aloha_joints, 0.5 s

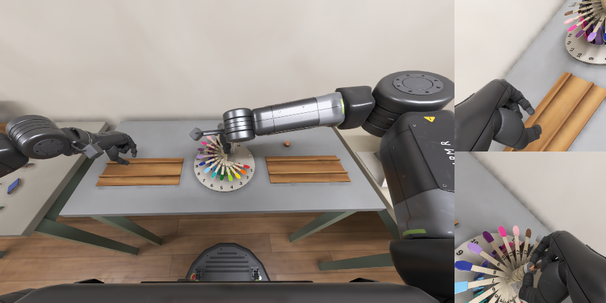R joints 100 21 -105 112 53 -72 90, 461 10 965, 4 1 -100, 98 19 4, 8, tips 18 31 106, 18 62 108, 6 45 63, -11 43 56, -22 42 51. L joints 101 88 -103 124 76 -52 22, 401 336 974, 0 0 -100, -94 34 0, 9, tips 15 -30 124, 15 -64 126, 7 -43 74, -10 -40 66, -21 -39 59. Torso joints 305. Base. Head 0 49. Camera 85 2 1391, 64 0 -77, 0 -100 0
[1.768, 1.527, -1.794, 2.171, 1.320, -0.905, 0.377, 0.09, 0.015, -0.030, 0.124, 0.015, -0.064, 0.126, 0.007, -0.043, 0.074, -0.010, -0.040, 0.066, -0.021, -0.039, 0.059, 1.754, 0.366, -1.826, 1.947, 0.924, -1.255, 1.566, 0.08, 0.018, 0.031, 0.106, 0.018, 0.062, 0.108, 0.006, 0.045, 0.063, -0.011, 0.043, 0.056, -0.022, 0.042, 0.051, 0.305, 0.000, 0.000, 0.000, -0.003, 0.849]

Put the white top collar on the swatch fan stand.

[1.768, 1.527, -1.794, 2.170, 1.320, -0.905, 0.377, 0.09, 0.014, -0.030, 0.124, 0.015, -0.064, 0.126, 0.007, -0.043, 0.074, -0.010, -0.040, 0.065, -0.021, -0.039, 0.059, 1.746, 0.367, -1.831, 1.944, 0.914, -1.250, 1.566, 0.00, 0.017, 0.035, 0.104, 0.019, 0.056, 0.105, 0.006, 0.045, 0.062, -0.011, 0.043, 0.056, -0.022, 0.041, 0.051, 0.305, 0.000, 0.000, 0.000, -0.002, 0.846]
